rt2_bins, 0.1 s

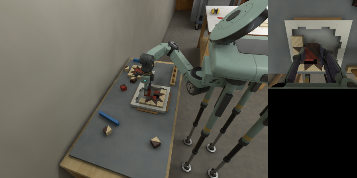R 553 79 962, 0 1 -100, -1 -100 -1, 41. Base. Camera 370 783 1647, 27 -68 -68, -95 -31 -7

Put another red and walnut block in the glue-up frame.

0 128 128 119 128 128 129 185 128 128 128
